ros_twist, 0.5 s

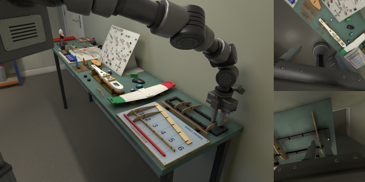R 501 -637 40, 0 0 -100, -50 -86 0, 24. L 624 201 453, 0 0 -100, 0 -100 0, 110. Base. Camera -276 -668 548, 78 42 -46, 47 -88 0

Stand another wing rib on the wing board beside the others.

right_twist: {linear: {x: 0.000, y: 0.000, z: -0.023}, angular: {x: 0.00, y: 0.00, z: 0.00}}
right_gripper: {position: 0.024}
left_twist: {linear: {x: 0.000, y: 0.000, z: 0.000}, angular: {x: 0.00, y: 0.00, z: 0.00}}
left_gripper: {position: 0.110}
cmd_vel: {linear: {x: 0.000, y: 0.000}, angular: {z: 0.000}}
